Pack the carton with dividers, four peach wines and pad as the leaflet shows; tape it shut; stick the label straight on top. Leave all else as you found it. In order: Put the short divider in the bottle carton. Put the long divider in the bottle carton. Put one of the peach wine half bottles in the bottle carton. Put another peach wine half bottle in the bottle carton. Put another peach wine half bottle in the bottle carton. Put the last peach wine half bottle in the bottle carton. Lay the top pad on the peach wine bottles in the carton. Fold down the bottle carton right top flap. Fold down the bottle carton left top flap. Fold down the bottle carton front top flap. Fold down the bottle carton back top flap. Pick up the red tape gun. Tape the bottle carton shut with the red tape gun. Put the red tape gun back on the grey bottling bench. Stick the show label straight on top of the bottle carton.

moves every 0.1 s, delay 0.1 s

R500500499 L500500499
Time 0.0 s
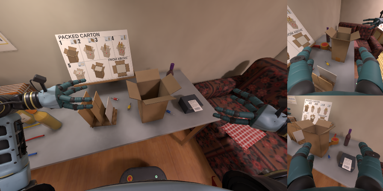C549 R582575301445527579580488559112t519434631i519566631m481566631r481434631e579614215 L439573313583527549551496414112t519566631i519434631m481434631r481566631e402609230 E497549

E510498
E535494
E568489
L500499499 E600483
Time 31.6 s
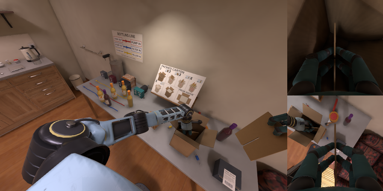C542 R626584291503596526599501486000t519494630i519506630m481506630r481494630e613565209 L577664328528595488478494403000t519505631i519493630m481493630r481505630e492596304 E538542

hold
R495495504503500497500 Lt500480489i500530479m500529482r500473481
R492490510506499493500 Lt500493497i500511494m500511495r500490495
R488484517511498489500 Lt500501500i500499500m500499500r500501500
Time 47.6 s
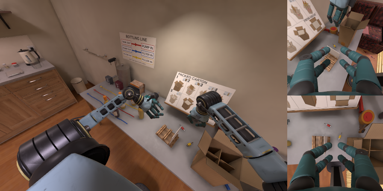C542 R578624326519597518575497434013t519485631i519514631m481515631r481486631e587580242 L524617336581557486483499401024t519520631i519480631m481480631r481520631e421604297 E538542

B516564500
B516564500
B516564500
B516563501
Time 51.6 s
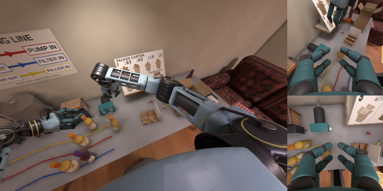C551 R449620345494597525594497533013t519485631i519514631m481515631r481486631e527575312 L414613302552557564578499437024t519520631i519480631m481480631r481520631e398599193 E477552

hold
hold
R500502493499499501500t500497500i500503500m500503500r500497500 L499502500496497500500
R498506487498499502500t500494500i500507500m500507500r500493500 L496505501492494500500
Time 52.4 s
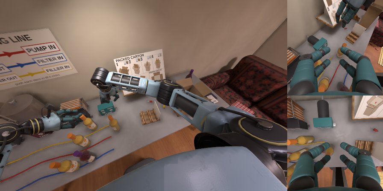C551 R446626335488598518593505537026t519479631i519521631m481521631r481479631e528580310 L410617303543568559586490450024t519520631i519480631m481480631r481520631e395597196 E477552

R488525451488495504500 L489512503482485501500
R488525451487495503500 L488512503482486501500
R489523455487494501500 L488512503482485501500
R491520461488495500500 L489512504482486502500
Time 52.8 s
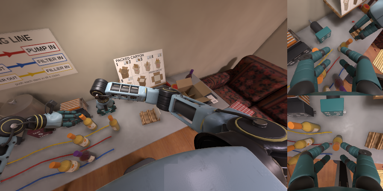C551 R442634318483599503590514541026t519479631i519521631m481521631r481479631e527586306 L405622304533580549593481468024t519520631i519480631m481480631r481520631e392595202 E477552

R494515470490496500500 L489512504482486502500
R496510478493497499500 L489512504482486502500
R498505488496498500500 L489512504482485501500
R500501494498499500500 L489512504481485501500e504501531
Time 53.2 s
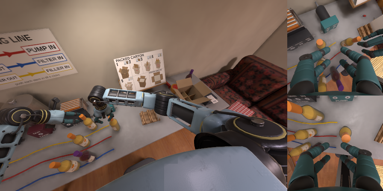C551 R439639309484599493589517543026t519479631i519521631m481521631r481479631e524588303 L401626305525590536597478489024t519520631i519480631m481480631r481520631e391594211 E477552

L488513504481485501500
L489513504482486501500
L489513504482486502500
L489512504483487502500
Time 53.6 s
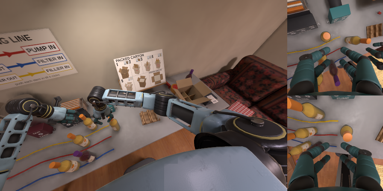C551 R439639309484598493589518543026t519479631i519521631m481521631r481479631e524588303 L396632306520596518597478511024t519520631i519480631m481480631r481520631e393594221 E477552

L491509504486488502500
L493506502489491501500
L497504501493494501500
hold
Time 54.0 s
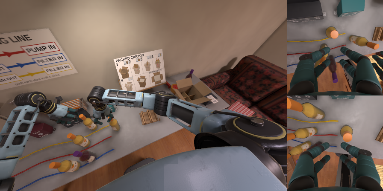C552 R439639309484598493589518543026t519479631i519521631m481521631r481479631e524588303 L393635307517598505595482526024t519520631i519480631m481480631r481520631e394592229 E477552

hold
L501499499
hold
hold
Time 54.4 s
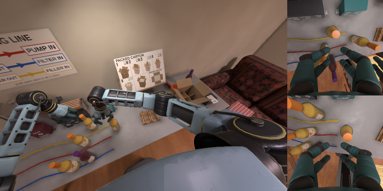C551 R439639309484598493589518543026t519479631i519521631m481521631r481479631e524588303 L393635307517599505595483527024t519520631i519480631m481480631r481520631e394592229 E477552

hold
R503500504
R505500510
R507500517
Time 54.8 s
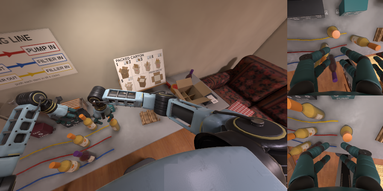C551 R440639310484598492589518543026t519479631i519521631m481521631r481479631e524588303 L393635307517599505595483527024t519520631i519480631m481480631r481520631e394592229 E477552

R508500521
R508500520
R507499516
R505499509
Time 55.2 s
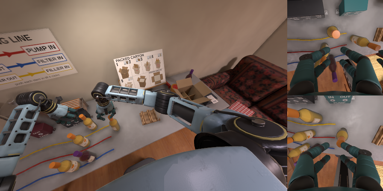C552 R442639317484598492589518543026t519479631i519521631m481521631r481479631e526587305 L393635307517599505595483527024t519520631i519480631m481480631r481520631e394592229 E477552

R503499504
hold
hold
hold
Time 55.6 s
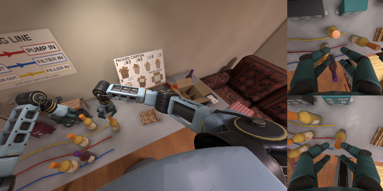C551 R442639318484598492589518543026t519479631i519521631m481521631r481479631e526586305 L393635307517599505595483527024t519520631i519480631m481480631r481520631e394592229 E477552

L501500494
L501502487
L499505476
L498507468
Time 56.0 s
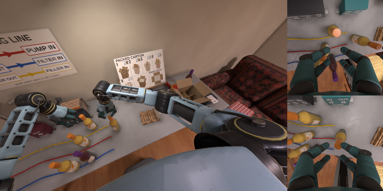C552 R442639318484598492589518543026t519479631i519521631m481521631r481479631e526586305 L393636304516599505595483527024t519520631i519480631m481480631r481520631e393593225 E477552

L497507463
L498507464e495503467
L499506470
L500504479
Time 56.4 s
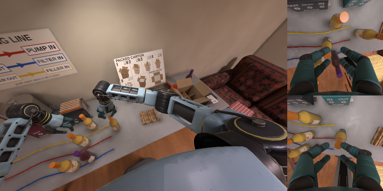C551 R442639318484598492589518543026t519479631i519521631m481521631r481479631e526586305 L391638292516599505595483527024t519520631i519480631m481480631r481520631e391593214 E477552

L501502488
hold
hold
L501499499
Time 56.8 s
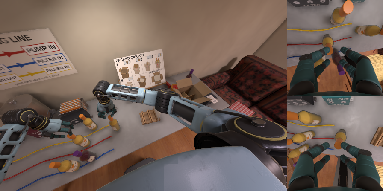C551 R442639318484598492589518543026t519479631i519521631m481521631r481479631e526586305 L391639289516599505595483527024t519520631i519480631m481480631r481520631e391593210 E477552

hold
R501500499 L501500499
R502505500 L499504497
R503511500 L497510495
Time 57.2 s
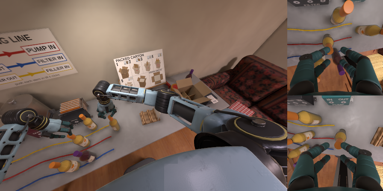C551 R442639318484598492589518543026t519479631i519521631m481521631r481479631e526586305 L391639289517598505595483527024t519520631i519480631m481480631r481520631e391593210 E477552

R504516501500500499500 L495515494
R503518501e497507492 L495519495500500500500
R503519500e497507493 L497520496
R502519499t500505500i500496500m500495500r500504500 L500520498t500495500i500504500m500505500r500495500
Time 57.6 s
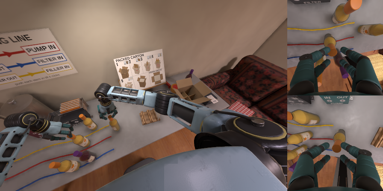C551 R443646319485599492589517543026t519479631i519521631m481521631r481479631e525589303 L389646287517598505595483527024t519520631i519480631m481480631r481520631e391594209 E477552

R502518499 L501517499500500500500
R502514500t500505500i500496500r500504500 L502514499t500495500r500495500
R502509500t500505500i500496500m500495500r500504500 L502509499t500495500i500504500m500505500r500495500
Rt500505500i500496500m500495500r500504500 Lt500495500i500504500m500505500r500495500
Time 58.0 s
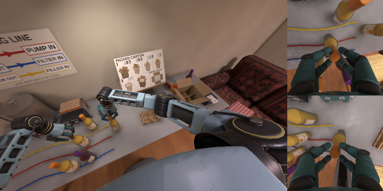C551 R443651319485599492589517543016t519485631i519517631m481516631r481483631e525590302 L389651287517598504595482527014t519514631i519484631m481485631r481514631e392595209 E477552

Rt500505500i500496500r500504500 Lt500495500i500504500m500505500r500495500
Rt500505500i500496500m500495500r500504500 L501499499t500495500i500499500m500505500r500495500
Rt500505500i500496500m500495500r500504500 Lt500495500m500505500r500495500
Rt500505500i500496500m500501500r500504500 Lt500497500m500505500r500495500
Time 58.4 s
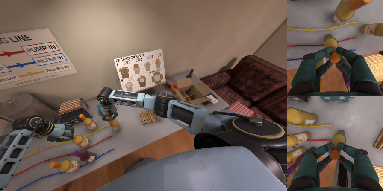C551 R443651319485599492589517543005t519491631i519512631m481511631r481488631e525590302 L389651287517598505595482527007t519509631i519485631m481491631r481509631e392595209 E477552

Rt500505500i500496500m500501500r500504500 Lt500501500m500505500r500495500
Ri500496500r500499500 Lt500495498i500507498m500507497r500494497
Ri500496500 Lt500487494i500518493m500516491r500484491
R502498499i500499499m500498499r500502499 L501498499t500485493i500519491m500518489r500482489
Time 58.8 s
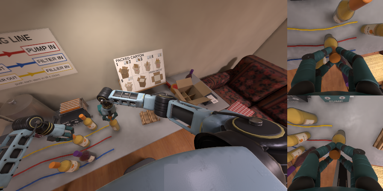C551 R443651319485599492589517543000t519495631i519509631m481513631r481488631e525590302 L389651287517598505595482527000t519506630i519489630m481493631r481505631e392595209 E477552

R502491499t500509495i500487494m500485494r500515494 L502493499t500485492i500520490m500522487r500478487
R502482499t500513493i500481490m500479490r500521490 L502486499t499485491i500522488m500526484r500475484
R501470499t500515491i500478487m500477488r500522488 L502476500t499483490i500525485m500529481r500472481
R502459499t500517490i500474484m500477486r500522487 L502468499t499481488i500528482m500532477r500469477
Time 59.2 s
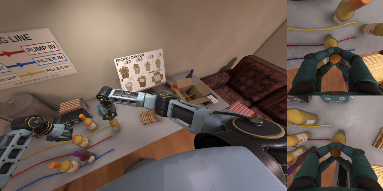C552 R443647318485599492589517543000t519497630i519507630m481506629r481495629e526589303 L389648287517598504595482527000t519502629i519492629m481494630r481504630e392594208 E477552

R502447499t499519488i500471481m500474483r500525484 L502461499t499479486i500531478m500535473r500467474e496493504
R503437499t499521486i500468478m500471480r500528480 L502461498t499478485i500532477m500536471r500466472
R502430499t499523484i500466474m500468476r500530477e494479510 L502467499
R502430499t500524483i500464472m500467474r500532475e492478509 L502476499
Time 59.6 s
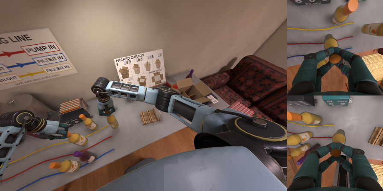C552 R443628318485599493589517543000t519497630i519507630m481506629r481496629e527583307 L389637287517598505595483527000t519502629i519492629m481494630r481504630e390592208 E477552

R501435499e490476508 L501486499r500466472
R501441499
R502453499t499524484m500467475
R502465498
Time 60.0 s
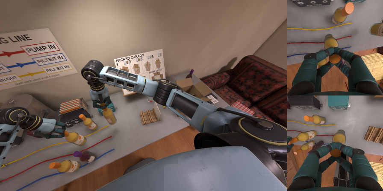C552 R443608318485599493589517543000t519498629i519507630m481506629r481496629e524576310 L389634287517598504595482527000t519502629i519492629m481494630r481504630e390591209 E477552

R503480498
R502489499
hold
hold
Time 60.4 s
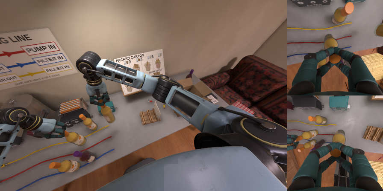C552 R443604318485599492589517543000t519498629i519507630m481506629r481496629e523574310 L389634287517598504595482527000t519502629i519492629m481494630r481504630e390591209 E477552

hold
R503497498
B501496500
B502488500
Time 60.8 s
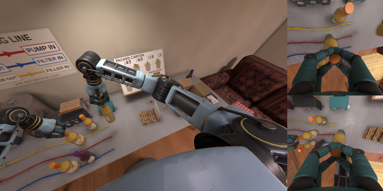C551 R443604318485599492589517543000t519498629i519507630m481506629r481496629e524574310 L389634287517598505595482527000t519502629i519492629m481494630r481504630e390591209 E477552

B503479500
B504470500
B505462500
L505496500 B506454501
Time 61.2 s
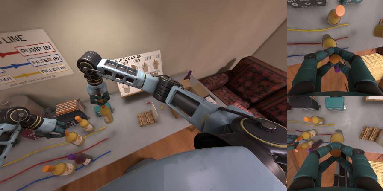C551 R444604319485599492589517543000t519498629i519507630m481506629r481496629e525574311 L390634288517598505595482527000t519502629i519492629m481494630r481504630e391592210 E477552

B508447501
B509441500
B509437500
B509433500
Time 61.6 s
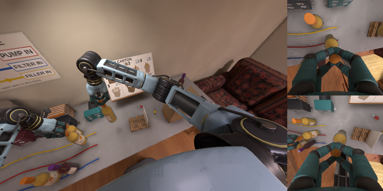C552 R443604319485599492589517543000t519498629i519507630m481506629r481496629e524574310 L389634287517598504595482527000t519502629i519492629m481494630r481504630e390591209 E477552

B510430501
B510428501
B510427501
B510428500
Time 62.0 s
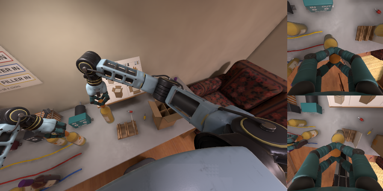C552 R443604318485599492589517543000t519498629i519507630m481506629r481496629e524574310 L389634287517598504595482527000t519502629i519492629m481494630r481504630e390591209 E477552

B510430500
B510433500
B509436501
B508441501
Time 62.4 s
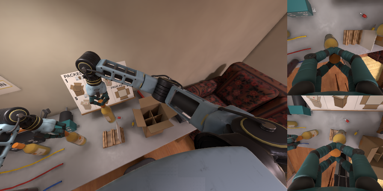C552 R443604318485599492589517543000t519498629i519507630m481506629r481496629e523574310 L389634287517598504595482527000t519502629i519492629m481494630r481504630e389591208 E477552

B508447501
B507454500
B506461500
B504469500
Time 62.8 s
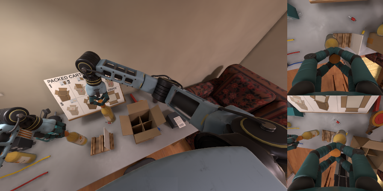C552 R443604318485599492589517543000t519498629i519507630m481506629r481496629e522574309 L388634287517598504595483527000t519502629i519492629m481494630r481504630e388591208 E477552

B503478500
B502487500
hold
hold
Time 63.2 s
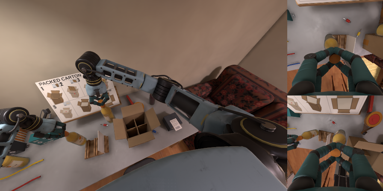C552 R443604318485599492589517543000t519498629i519507630m481506629r481496629e522574309 L388634287517598504595483527000t519502629i519492629m481494630r481504630e388591208 E477552

hold
hold
hold
hold
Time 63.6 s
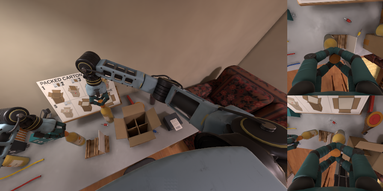C552 R443604318485599492589517543000t519498629i519507630m481506629r481496629e524574310 L389634287517598504595482527000t519502629i519492629m481494630r481504630e390591209 E477552

hold
hold
hold
R504489499501499501500e501492504
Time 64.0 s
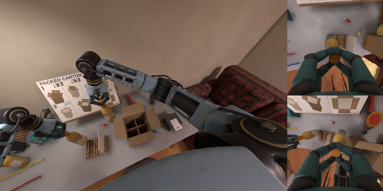C552 R443604318485599492589517543000t519498629i519507630m481506629r481496629e523574310 L389634287517598504595482527000t519502629i519492629m481494630r481504630e389591209 E477552

R507480500501498501500e504484508
R512467501503496502500e510475513
R515456501503495502500e513466515 L503496499
R521447501504493503500e519456518
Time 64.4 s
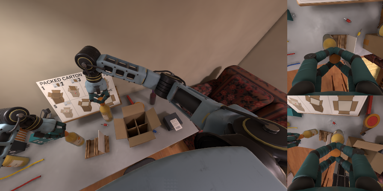C552 R445595319483598495587517547000t519498629i519507630m481506629r481496629e527567314 L389634287517598504595482527000t519502629i519492629m481494630r481504630e390591209 E477552

R527442500503492503500e527450518
R537446495502491503500e534457516
R545456489501491503500e542464514
R551479481498493502500e548485510
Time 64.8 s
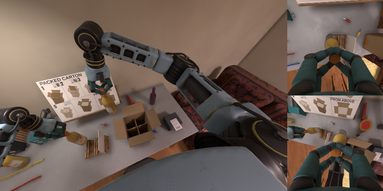C552 R456578318480598496581519556000t519498629i519507630m481506629r481496629e538553320 L389634287517598504595482527000t519502629i519492629m481494630r481504630e390591209 E477552

R554500475496494500500e550501507
R556513473494496498500 Le500501503
R554515474494497496500
R544509481496500495500
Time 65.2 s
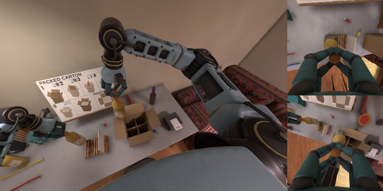C552 R473580310480598491578521559000t519498629i519507630m481506629r481496629e555553321 L389633287517598505595482527000t519502629i519492629m481494630r481504630e389591209 E477552

R531507489498502494500
R517516495500505495500
R507528498500506497500
R503531499500506499500
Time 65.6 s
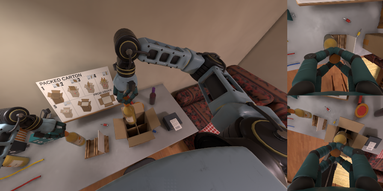C552 R480586307485598491581517555000t519498629i519507630m481506629r481496629e561556321 L389634287517598504595482527000t519502629i519492629m481494630r481504630e389591209 E477552

R502523499499505500500
R503513498
R503505498500501500500
hold
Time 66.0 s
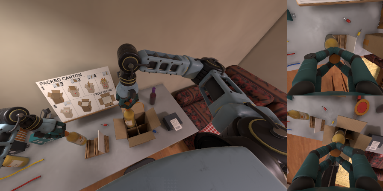C552 R481594307485598490584518552000t519498629i519507630m481506629r481496629e562559320 L389634287517598504595482527000t519502629i519492629m481494630r481504630e389591209 E477552

R502498499
hold
hold
hold
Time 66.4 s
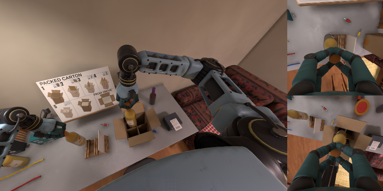C552 R481594307485598491584517552000t519498629i519507630m481506629r481496629e562559320 L389634287517598504595482527000t519502629i519492629m481494630r481504630e389591209 E477552

R499499500
R495500501
R491501503
R489501503500501500500
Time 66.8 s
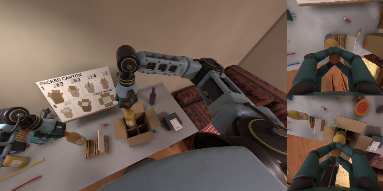C552 R479595308485598491584517552000t519498629i519507630m481506629r481496629e560560321 L389634287517598504595482527000t519502629i519492629m481494630r481504630e389591209 E477552

R491505503
R495510501
R499515500
R502518499
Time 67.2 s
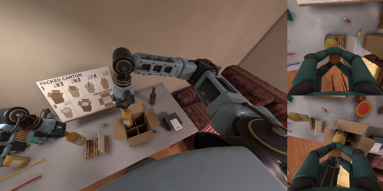C552 R476598309486599491584517551000t519498629i519507630m481506629r481496629e558561320 L389634287517598504595482527000t519502629i519492629m481494630r481504630e390591209 E477552

R504522499
R505526499501502501500
R506534499500503500500
R507542499500505500500
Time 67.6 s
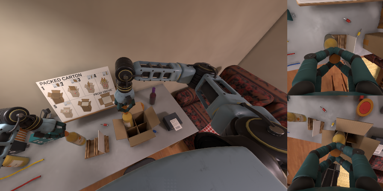C552 R476608309485599491585517550000t519498629i519507630m481506629r481496629e560565320 L389634287517598504595482527000t519502629i519492629m481494630r481504630e389591209 E477552

R508549499500505500500
R508552499501505501500
R506555498501504501500
R504555498500503501500
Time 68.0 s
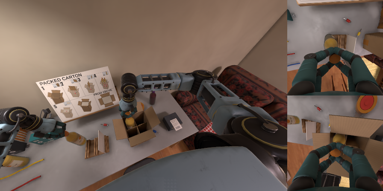C552 R478627309485599492588517545000t519498629i519507630m481506629r481496629e563573317 L389634287517598504595482527000t519502629i519492629m481494630r481504630e389591209 E477552

R503550498500503500500
R502541498
R502531499
R502523499501501501500
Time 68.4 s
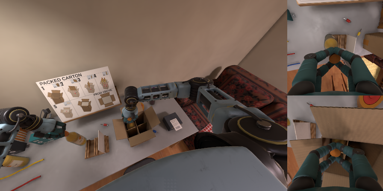C552 R478643309485599492589517543000t519498629i519507630m481506629r481496629e562579315 L389634287517598504595482527000t519502629i519492629m481494630r481504630e389591209 E477552

R502517499
R502512498
R502507498
hold
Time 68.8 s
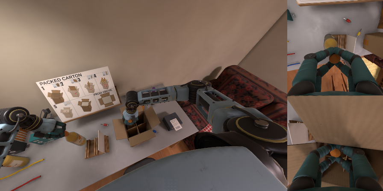C551 R478648309484598493589517542000t519498629i519507630m481506629r481496629e562581314 L389634287517598505595482527000t519502629i519492629m481494630r481504630e389591209 E477552

hold
hold
R501505500t499523484i500465473m500468475r500531476 L503489500502501499500
Rt499515490i500473482m500476484r500522485 L506480499504502498500
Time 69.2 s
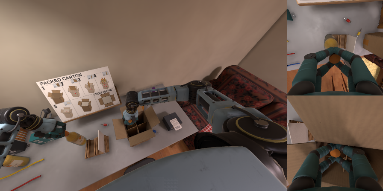C551 R478648310484598493589517542000t519498629i519507630m481506629r481496629e562581314 L389634287517598505595482526000t519502629i519492629m481494630r481504630e389591210 E477552

Rt499499498i500493495m500495496r500504497 L510466498508504496500
Rt499487502i500508501m500510502r500489502 L512455497511506494500e489484487
Rt500487502i500510501m500511502r500488502 L515444498514508492500e488481485
R502501500t500489502i500511503m500511503r500488503 L518438498515509491500
